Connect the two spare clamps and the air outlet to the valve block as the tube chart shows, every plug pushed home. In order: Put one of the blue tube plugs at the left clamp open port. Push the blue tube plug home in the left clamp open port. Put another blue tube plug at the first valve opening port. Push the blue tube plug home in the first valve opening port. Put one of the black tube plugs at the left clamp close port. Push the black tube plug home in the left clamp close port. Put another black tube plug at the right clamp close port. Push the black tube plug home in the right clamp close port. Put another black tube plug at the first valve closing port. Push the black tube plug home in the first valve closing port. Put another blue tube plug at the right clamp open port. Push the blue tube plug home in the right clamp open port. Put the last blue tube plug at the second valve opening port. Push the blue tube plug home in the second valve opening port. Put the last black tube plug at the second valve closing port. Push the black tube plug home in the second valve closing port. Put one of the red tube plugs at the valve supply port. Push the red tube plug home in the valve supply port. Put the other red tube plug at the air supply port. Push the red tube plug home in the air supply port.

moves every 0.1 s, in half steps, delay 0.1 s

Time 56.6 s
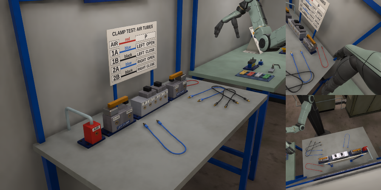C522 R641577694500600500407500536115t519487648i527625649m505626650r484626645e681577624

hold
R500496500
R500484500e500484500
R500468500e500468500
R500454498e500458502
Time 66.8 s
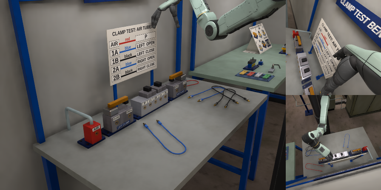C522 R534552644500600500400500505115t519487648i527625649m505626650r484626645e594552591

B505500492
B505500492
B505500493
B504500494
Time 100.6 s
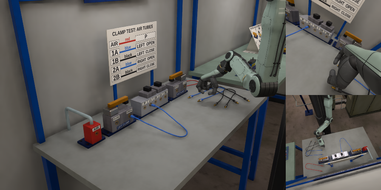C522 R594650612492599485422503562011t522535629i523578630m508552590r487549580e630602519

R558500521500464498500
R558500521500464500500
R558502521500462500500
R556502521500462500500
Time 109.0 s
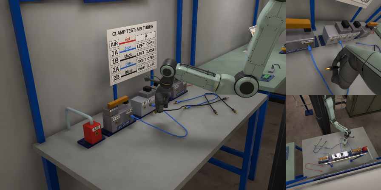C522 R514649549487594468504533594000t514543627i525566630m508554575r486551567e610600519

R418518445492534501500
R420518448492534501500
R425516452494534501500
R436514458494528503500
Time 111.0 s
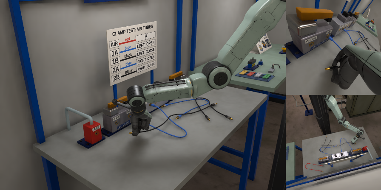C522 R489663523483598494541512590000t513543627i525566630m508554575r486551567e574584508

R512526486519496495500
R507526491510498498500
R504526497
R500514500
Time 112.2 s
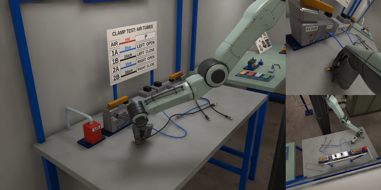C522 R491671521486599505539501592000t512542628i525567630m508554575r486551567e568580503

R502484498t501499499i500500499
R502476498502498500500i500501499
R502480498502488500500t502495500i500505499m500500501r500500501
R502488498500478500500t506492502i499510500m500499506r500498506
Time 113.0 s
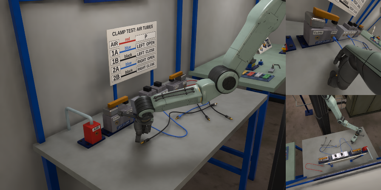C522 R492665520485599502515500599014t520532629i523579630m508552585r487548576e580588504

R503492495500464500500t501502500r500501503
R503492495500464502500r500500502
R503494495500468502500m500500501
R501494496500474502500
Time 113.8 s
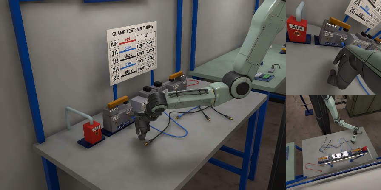C522 R493662518486599497478500597011t522535629i523578630m508552589r487548580e596595507

R508498499500488500500
R518496499500476500500
R524494500500468500500
R526494498498464500500
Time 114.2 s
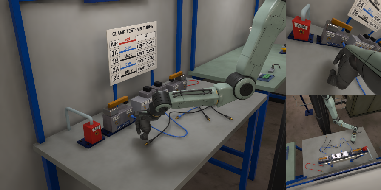C522 R495662518486599495466500594011t522535629i523578630m508552589r487548580e600597509

R528496497498464500500
R526496500500464502500
R526496498500464502500
R528496497500464500500
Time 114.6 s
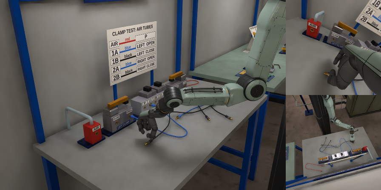C522 R501661517488599491441500580011t522535629i523578630m508552589r487548580e613600512

R526500500500464500500
R524504500500466500500
R518508499498474500500
R508512499498484500500
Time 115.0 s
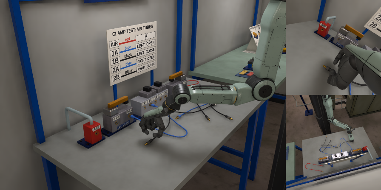C522 R507661517491599489421500562011t522535629i523578630m508552589r487548580e623601514

R502510500500492500500
hold
hold
R495514505
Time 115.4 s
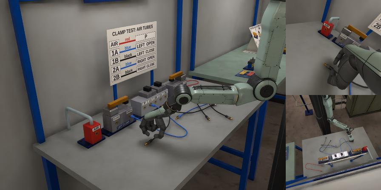C522 R507662517492599488418500557011t522535629i523578630m508552589r487548580e625602514

R491526508500502500500
R491532508
R493532505500502500500
R496528503
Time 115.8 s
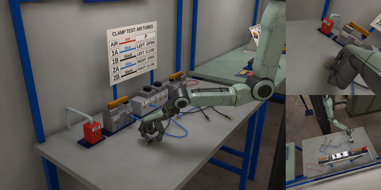C522 R506668518492599488419500558011t522535629i523578630m508552589r487548580e623601514

R500518500
R502510498
hold
R500502500
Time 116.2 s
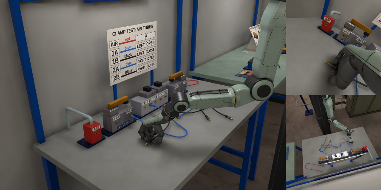C522 R505671518491599488419500559010t522535628i523578630m508552589r487548580e622601514

hold
Rt500501501i500499501
Rt500504501i500496501
hold
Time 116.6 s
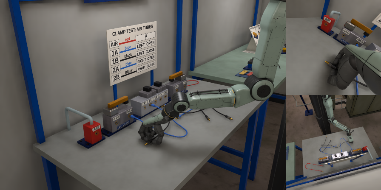C522 R505671518491599488419500559010t522536628i523577630m508552589r487548580e622601514

Rt500503500i501495500
Rt500502500i501495500
Ri501495500
Rt500497500i499500500
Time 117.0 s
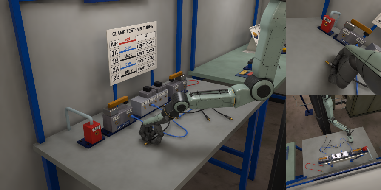C522 R505671518491599488419500559003t522540629i524571631m508552589r487548580e622601514

Rt501503498i501495497m500500499r500500498
Rt502509495i502490494m500499496r500500496
Rt502514493i503487492
R500498500i502489494m500500496r500500496
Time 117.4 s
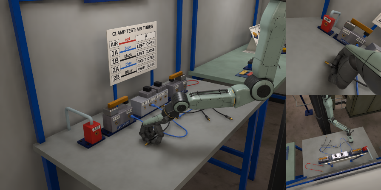C522 R505672518492599488419500559001t523540627i525568629m508552587r487548577e622601514

R500486500t501512495i501489495m500500496r500500497
R500474498500502500500t501507499i500493498m500500496r500500497
R497468496498508498500t501504500i501495499m500500496r500501497
R493468497497516496500m500500496r500501497
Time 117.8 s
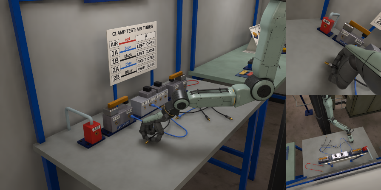C522 R505668518491599488420500560000t522541627i524568630m508552582r487548573e623601514

R487470492497526494500t501506498i501493497m500500496r500501497
R482472489495532493500t502508497i502492496r500501497
R479476485492534491500t502510496i502491495m500501498
R475480482492536491500t502511495i502489494r500501498
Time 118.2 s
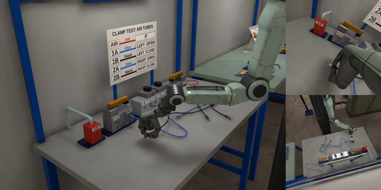C522 R502661516492599486434506575000t522541628i525568631m508552577r487550569e617601513

R472484480492536491500t503512494i502488492m500502499r500502499
R470486481491534493500t503514494i503486492m500501499
R469488485491534493500t503513494
R470488489491536493500t503514494i499485492
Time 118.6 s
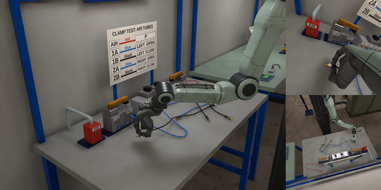C522 R496658512493598481458514589000t521543627i532567630m508554576r487552568e604598510

R469490497491536495500t504512495i493488493
R469492507491534495500t505510496i494489493r500500499
R475492518489534496500t505512495i499486491
R480494526489536498500t505513494i500484490
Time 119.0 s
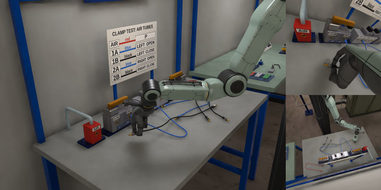C522 R489656512490597476484522596000t521542627i526568631m508554576r487552567e591594508

R485498531489536498500i503485491
R489498534489534498500t504514494
R492500536490534500500t504512495i500486491
R494500536492536501500t504514495i502485491
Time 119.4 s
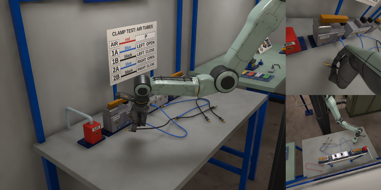C522 R486656519484594471511531595000t522542627i525568631m508554576r487552567e582590511

R493500534492536501500t504510496i502488493
R495500533490534502500t503506499i499492496m500501499
R495500531490532502500t503505499i498492495
R496500527494526503500i501493495
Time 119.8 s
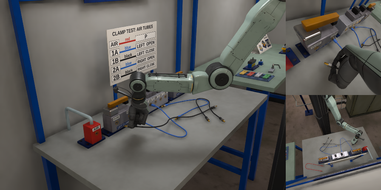C522 R484656526475592470535538586001t522541628i524568631m508554575r487552567e578588514

R498500514496514501500
R499500504i501493496
Rm500499501
hold
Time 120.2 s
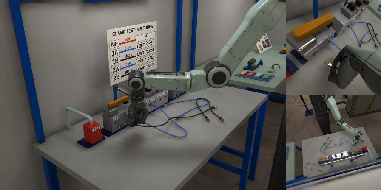C522 R484656529472591470543540581002t523541629i524568631m508555575r487552567e576586516

hold
hold
hold
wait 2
R492504501503508504500
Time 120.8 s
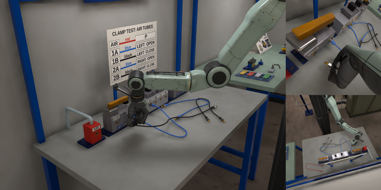C522 R484656529472591470543540581001t523541629i524568631m508554576r487552567e576586516

R483508505505516507500
R475512508508522509500
R471512511508524511500
R473510511508524509500t502508497i502492496
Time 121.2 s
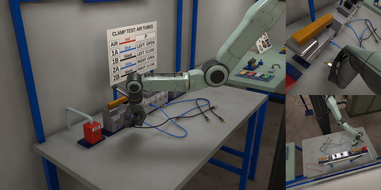C522 R480657530465591477549539578001t523541629i524568631m508554576r487552567e574585515

R477506510507520507500t502510496i502490495r500500501
R480502511505512505500t502511495i502489494
R484500513503506504500t502510496
R486498512t502506498i501493496m500500499r500500499
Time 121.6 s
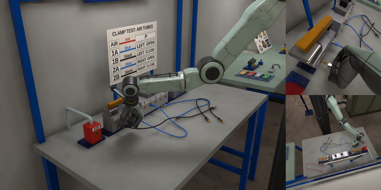C522 R474659533457589487558539572001t523541628i524568631m508554576r487552568e569581515

R487500510
R489500510
R489498510
R489498510
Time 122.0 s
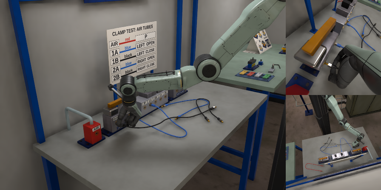C522 R471659536456589487558539571001t523541628i524568631m508554575r487552567e565579516

R489500508
R491498506t503508496i502491495m500500501r500500501
Rt502510496i502490495
Rt502512495i502488494
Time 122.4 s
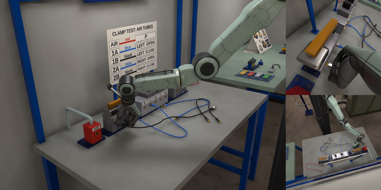C522 R470659537456589487558539571001t523541628i524568630m508554575r487552567e563577516

Rt502513494i502487492
Rt502510495i502489494
R498500498t501503499i501496499
R501500496t500499500i500500501
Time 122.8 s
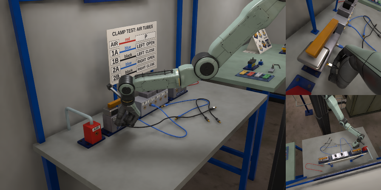C522 R470659537456589487558539571000t523541628i524568630m508554576r487552567e563577516

R505500493497504496500t500499500i500501500
R510500488495506493500t500499500i500501499
R516500485493508493500
R518500485493508493500
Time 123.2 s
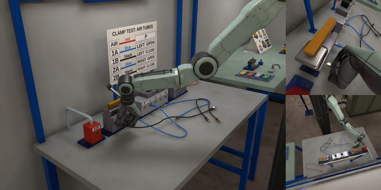C522 R471659535458590487562539568003t523540629i524570631m508554576r487552567e563576516

R511500490
Ri500502500m500499504r500499503
Rt500501500m500498508r500499506
Rm500498509r500499506
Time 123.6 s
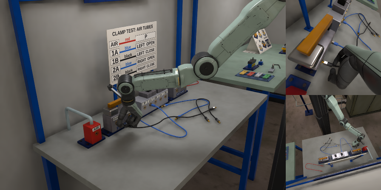C522 R473659534460590485564539566003t523539629i524571630m508553578r487551569e563576516

Rm500500507r500499507
Rm500501505r500499505
Rt499502500i500498500m499501504r500498505
Rt499505500i500495500
